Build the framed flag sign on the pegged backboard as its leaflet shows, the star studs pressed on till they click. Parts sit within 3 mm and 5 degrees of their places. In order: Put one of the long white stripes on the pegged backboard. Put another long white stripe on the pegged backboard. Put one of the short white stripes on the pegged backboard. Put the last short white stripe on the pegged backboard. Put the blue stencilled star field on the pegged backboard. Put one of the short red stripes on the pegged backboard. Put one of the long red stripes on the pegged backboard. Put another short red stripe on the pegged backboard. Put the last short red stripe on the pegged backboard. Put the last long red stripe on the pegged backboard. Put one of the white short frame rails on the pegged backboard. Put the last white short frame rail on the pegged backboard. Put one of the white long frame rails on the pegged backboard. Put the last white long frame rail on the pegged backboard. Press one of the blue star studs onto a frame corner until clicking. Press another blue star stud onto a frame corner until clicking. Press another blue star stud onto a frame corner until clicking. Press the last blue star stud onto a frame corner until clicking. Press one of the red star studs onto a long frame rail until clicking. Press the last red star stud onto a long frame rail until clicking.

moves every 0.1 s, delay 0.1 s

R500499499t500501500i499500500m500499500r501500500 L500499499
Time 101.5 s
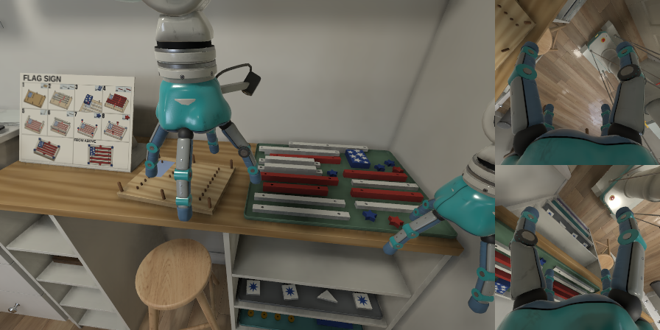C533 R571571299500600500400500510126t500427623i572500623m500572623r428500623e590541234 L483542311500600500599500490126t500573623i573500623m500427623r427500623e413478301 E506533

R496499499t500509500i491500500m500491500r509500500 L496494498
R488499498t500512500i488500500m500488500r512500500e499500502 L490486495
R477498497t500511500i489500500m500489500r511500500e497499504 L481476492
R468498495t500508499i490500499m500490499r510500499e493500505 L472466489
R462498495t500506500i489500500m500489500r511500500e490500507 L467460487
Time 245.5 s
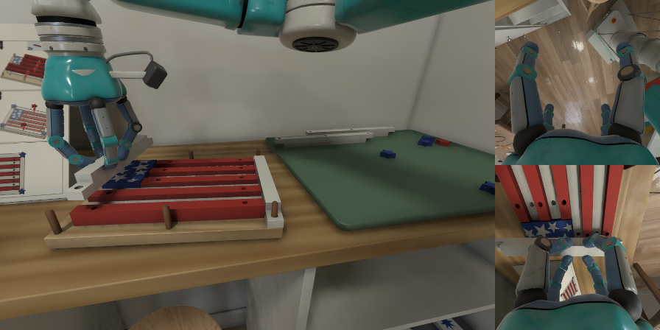C524 R447528318500600500432500427025t500481622i519500622m500520622r480500623e517481327 L410498237500600500579500561126t500573623i573500623m500427623r427500623e370466182 E462524

R489500493500498500500m498474485
R496500497i476501486m498474484r528501483
Ri476501486m498474484r528501483
Ri476501486m498474485r528501483
Ri476501486m498474485r528501483
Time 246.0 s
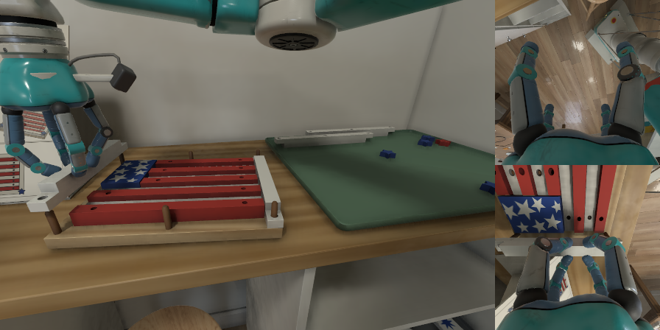C524 R442528315500600500435500424025t500481622i519500622m500520622r480500623e514481325 L410498237500600500579500561126t500573623i573500623m500427623r427500623e370466182 E462524

Ri476501486m498474484
R500499500501499500500i476501486m498474484
R499500500501499499500i476501486m498474484
R499501500i476501486m498474484
R500502500i476501486m498474484
R500503499i476501486m498474484
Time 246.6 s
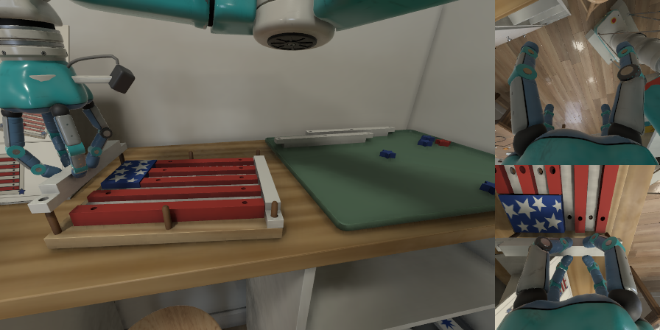C524 R442529315501600501435501424025t500481622i519500622m500520622r480500623e513481325 L410498237500600500579500561126t500573623i573500623m500427623r427500623e370466182 E462524

R500504499i476501486m498474484
R500504499i476501486m498474484
R500504499i476501486m498474484
R500505500i476501486m498474484r528501483
R500505500i476501486m498474484r528501483
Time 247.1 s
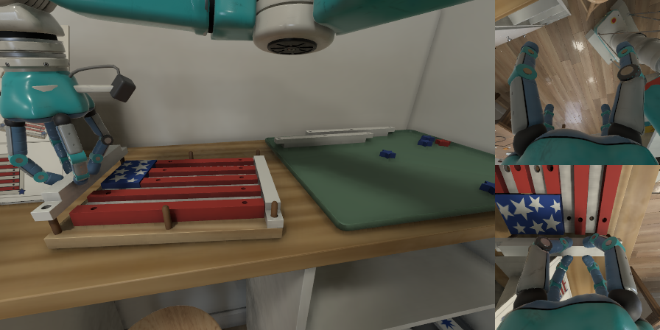C524 R442532315501600501435502424025t500481622i519500622m500520622r480500622e513482324 L410498237500600500579500561126t500573623i573500623m500427623r427500623e370466182 E462524

R500504499i476501486m498474484r528501483
R500503499i476501486m498474484r528501483e500499500
R500504499i476501486m498474484r528501482
R500504500i476501486m498474484r528501482
R501505500i476501486m498474484r528501482
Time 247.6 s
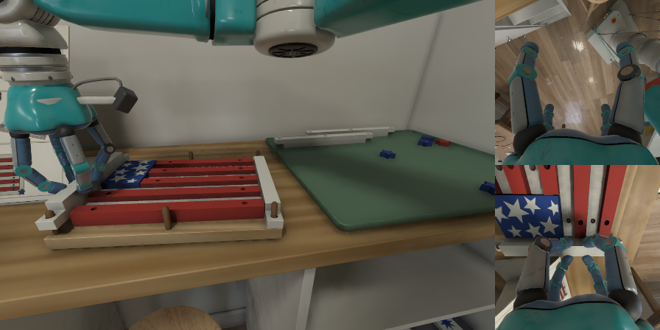C524 R442535315501600501435502424025t500481622i519500622m500520622r480500622e513484324 L410498237500600500579500561126t500573623i573500623m500427623r427500623e370466182 E462524

R501504500i476501486m498474484r528501482
Ri476501486m498474484r528501482
Ri476501486m498474484r528501483
Ri476501486m498474484r528501483
Ri476501486m498474484r528501483
Rt500514493i481501491m498479489r522501488
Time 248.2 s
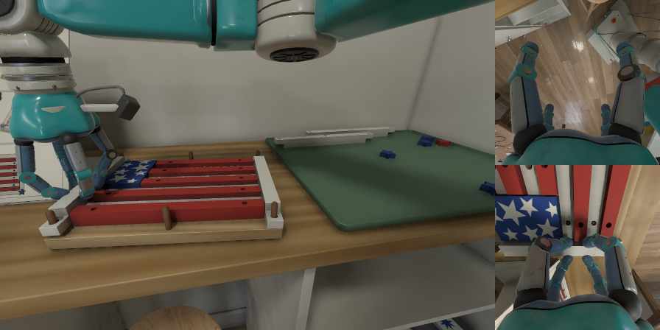C524 R442537315501600501435501424025t500481622i519500622m500520622r480500622e513484324 L410498237500600500579500561126t500573623i573500623m500427623r427500623e370466182 E462524

Rt500505498i493500498m499493497r508500497
Rt500499500i501500500m500501500r499500500
Rt500498500i502500500m500502500r498500500
R501500499t500497500i503500500m500503500r497500500
Rt500497500i504500500m500503500
Rr498500500
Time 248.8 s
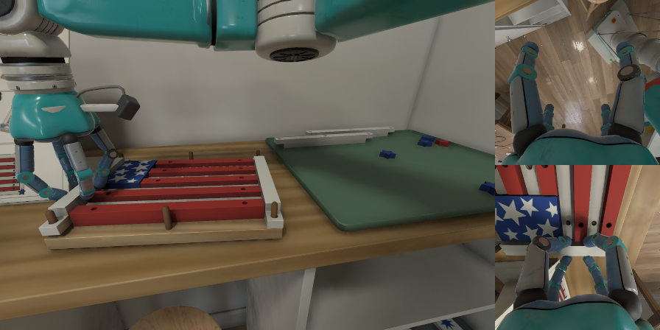C524 R442537315501600501435501424031t500478623i521500622m500523623r477500623e513484324 L410498237500600500579500561126t500573623i573500623m500427623r427500623e370466182 E462524

Ri504500501
R501498500i504500501
R501491500m500499500
R503483501500501500500i504500502
R513482509500504500500t500499500i501500501m500501500r499500500
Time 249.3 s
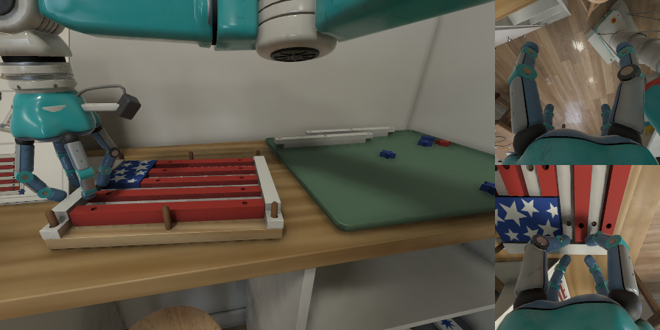C524 R442536316501600501435501424035t500476623i524500622m500525623r475500623e514484324 L410498237500600500579500561126t500573623i573500623m500427623r427500623e370466182 E462524

R525486518500507500500t500497500i502500501m500503500r497500500
R536492525500509500500t500496500
R542496529500512500500
R544499531500514500500i501500500
R544500531500516500500
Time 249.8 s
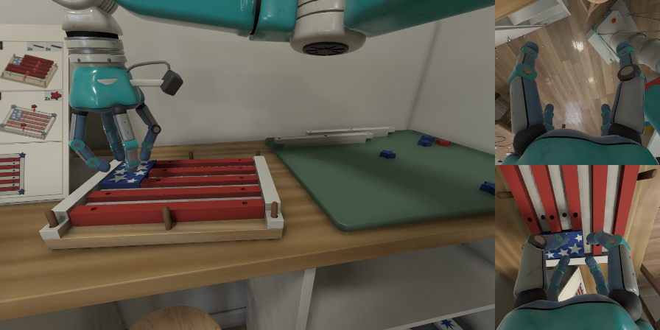C524 R457530326501600501425502434041t500473623i527500623m500527623r473500623e528482333 L410498237500600500579500561126t500573623i573500623m500427623r427500623e370466182 E462524

R544500531500517500500i501500500e545497513
R544500531499518500500
R543500531499519500500
R543501531500519500500
R544501531500520500500
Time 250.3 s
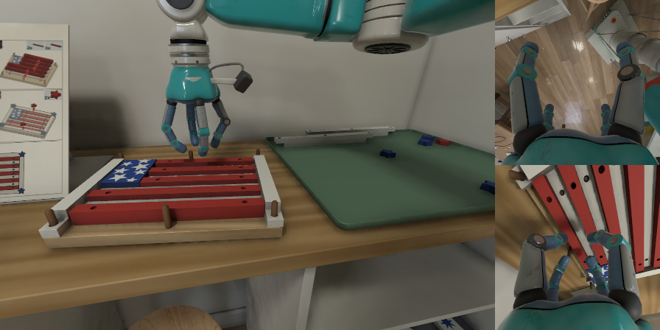C524 R480531343501600500407501462042t500472623i528500623m500527623r472500623e552481339 L410498237500600500579500561126t500573623i573500623m500427623r427500623e370466182 E462524

R544500531500520500500m500501501
R544500531500520500500
R544500531500520500500
R544500532500520500500
R544500532500520500500
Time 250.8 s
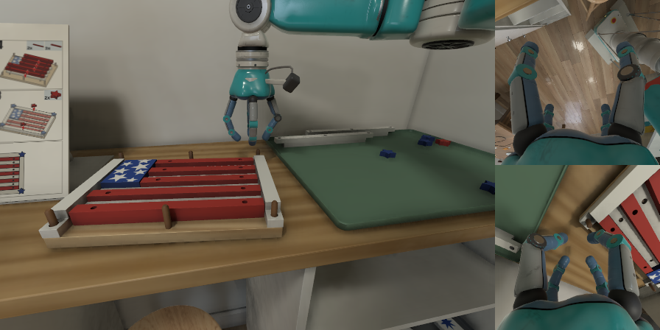C524 R504532360501600500400501499043t500472623i528500623m500528623r472500623e573480338 L410498237500600500579500561126t500573623i573500623m500427623r427500623e370466182 E462524

R544501531500519500500
R544500531501518500500e522492494
R544500531501517500500e519493494
R544500530500516500500e515495495
R543501530500515500500e510497497
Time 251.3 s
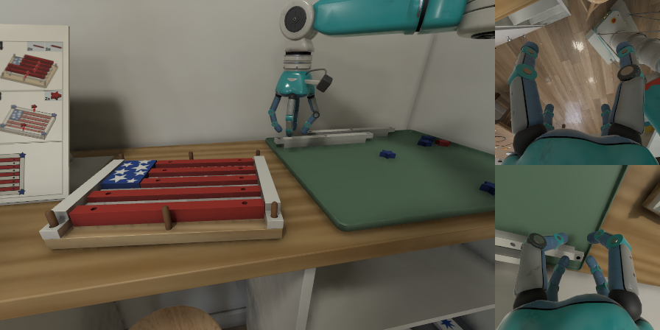C524 R528533378500600500406500534043t500472623i528500623m500528624r472500623e586477334 L410498237500600500579500561126t500573623i573500623m500427623r427500623e370466182 E462524

R541501530500513500500e507498497
R536500525500510500500
R529499520501507500500
R520499513501504500500
R512499508500502500500
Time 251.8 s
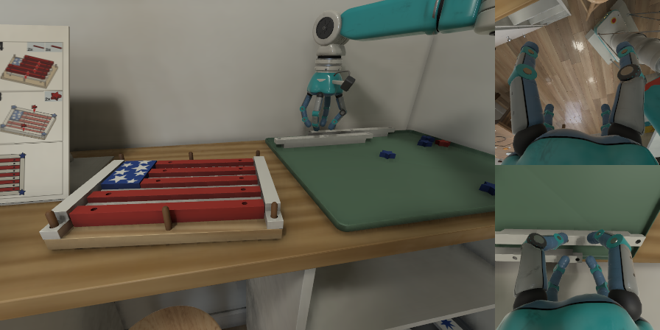C524 R549534393500600500416500555043t500472623i528500623m500528624r472500623e590476333 L410498237500600500579500561126t500573623i573500623m500427623r427500623e370466182 E462524

R505499503500501500500
R501498500
hold
hold
R501504496
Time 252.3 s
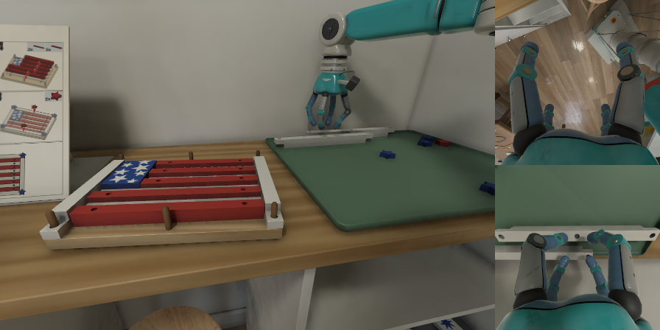C524 R551534395500600499417500556043t500472623i528500623m500528624r472500623e589476333 L410498237500600500579500561126t500573623i573500623m500427623r427500623e370466182 E462524

R501509493
R501512494501501500500
R501513497
R501510498
R500506499
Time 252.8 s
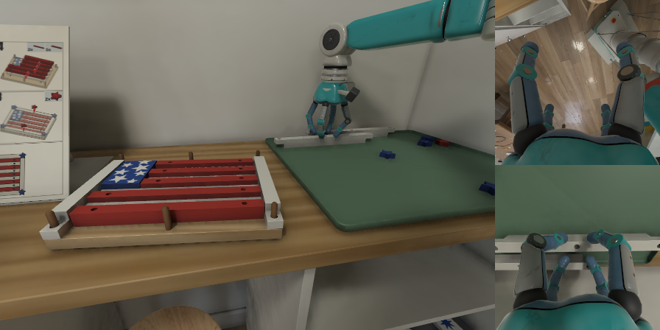C524 R552540393500600500418500557043t500472623i528500623m500528624r472500623e591478332 L410498237500600500579500561126t500573623i573500623m500427623r427500623e370466182 E462524

R500502500
hold
hold
Rt500503501i496500500m500495500r504500500
Rt500509501i495500500m500494500r505500500
Rt500505500i495500500m500494500r505500500
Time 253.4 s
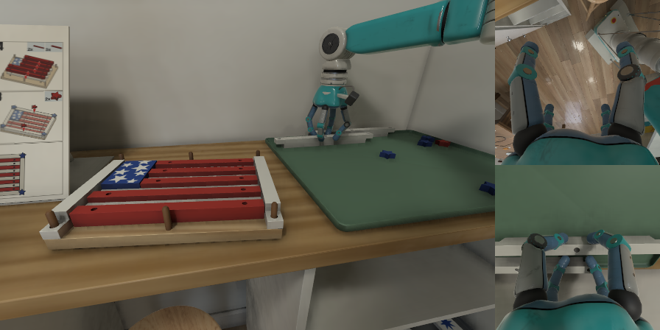C524 R552541393500600500418500557037t500475624i526500623m500525624r475500623e591479332 L410498237500600500579500561126t500573623i573500623m500427623r427500623e370466182 E462524

Rt500506500i495500500m500494500r505500500
Ri495500500m500495500r505500500
Rt500508497i490500496m500489496r510500496
Rt500519489i475500485m500474484r526500485
Rt500524485i468500479m500467477r532500478
Rt500519489i475500485m500474483r526500484
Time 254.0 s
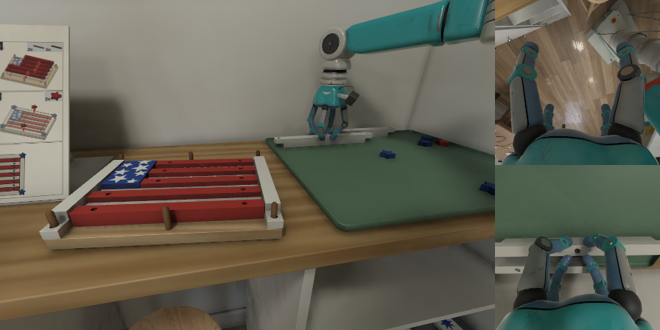C524 R552541393500600500418500557025t500481623i520500622m500519623r480500622e591479332 L410498237500600500579500561126t500573623i573500623m500427623r427500623e370466182 E462524

Rt500517490i476500486m500475485r524500486
Rt500517491i477500487
Rm500476486
hold
R501497499
R501490499
R499482498
R492479495
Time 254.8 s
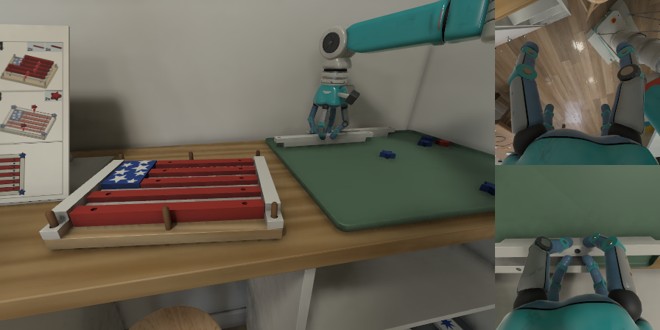C524 R552540393500600500418500557025t500481622i520500622m500519623r480500622e592478332 L410498237500600500579500561126t500573623i573500623m500427623r427500623e370466182 E462524

R483480490
R471484483500501500500
R461488477500502500500
R456492474499502500500
R455494474499502500500e482501507
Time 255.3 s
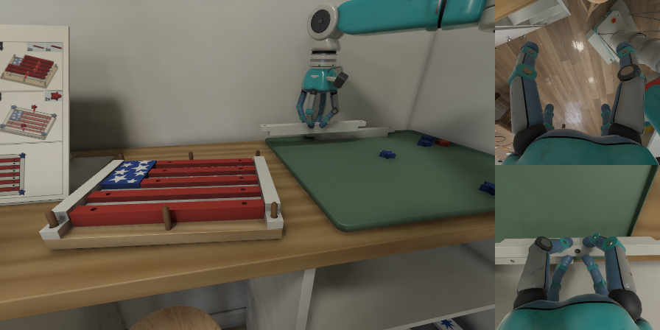C524 R540531386500600501418500558025t500481622i520500622m500519623r480500622e590476333 L410498237500600500579500561126t500573623i573500623m500427623r427500623e370466182 E462524

R456495474499502500500e480502507
R456495474500502500500e478503507
R455495474500503500500
R455494474
R455494473499502501500
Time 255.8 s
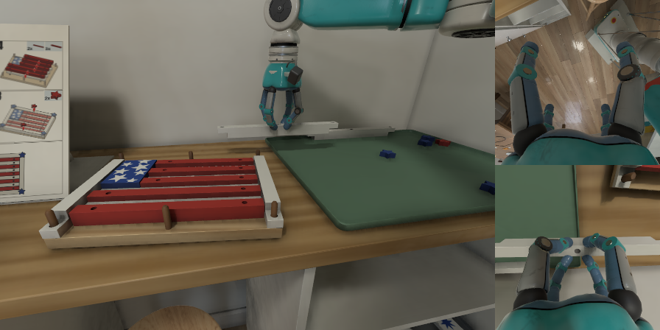C524 R515529372501600500421501561025t500481622i520500622m500519623r480500622e578477337 L410498237500600500579500561126t500573623i573500623m500427623r427500623e370466182 E462524

R456495473499503500500
R456495474500503500500
R456495474500502500500
R457496475
R459497476500502501500
